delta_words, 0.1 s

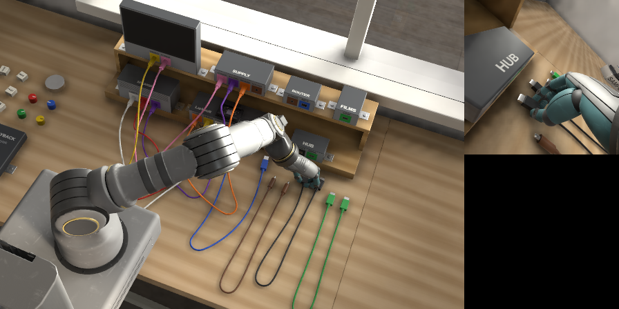R 231 1368 848, 4 99 9, 91 0 -42, 9, tips 12 29 104, 21 52 106, 5 50 104. Base. Camera 2160, 3 83 56, 100 -4 0

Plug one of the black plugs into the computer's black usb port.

R left 1 up 10 tipaway 0 close 9t504521491i498488496m499493497 B500500500
